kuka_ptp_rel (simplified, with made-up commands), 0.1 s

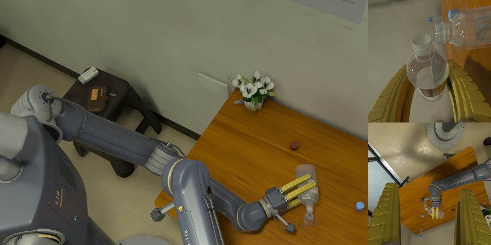R joints 96 35 -80 127 -119 121 -136, 429 -124 1136, 0 0 -100, -15 99 0, 110. L joints 38 -3 -59 53 -45 -74 -147, 789 15 842, 97 25 1, 1 1 -100, 60. Camera 502 -561 2272, -5 54 -84, 97 -16 -16

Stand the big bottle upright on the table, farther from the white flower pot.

L: PTP_REL {A1 -0.20, A2 -0.04, A3 0.59, A4 0.30, A5 0.47, A6 0.52, A7 1.05}
L: GRIP(52.3)
